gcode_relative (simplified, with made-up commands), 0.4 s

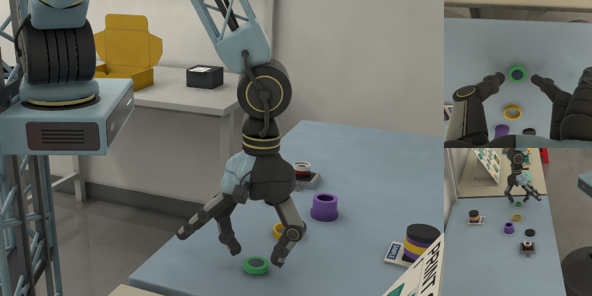R 457 -303 43, -2 1 -100, -91 42 2, 54, tips 0 -40 176, 30 124 157, 0 38 178, -30 125 157. Camera 402 -1129 507, 0 94 -33, 100 1 1

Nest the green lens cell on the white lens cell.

G91 G1 X0.0 Y-0.3 Z-13.7 A0.0 B0.0 C0.0 S40.0
M100 (thumb) 0.0 6.6 0.0
M100 (middle) 0.0 -6.9 0.0
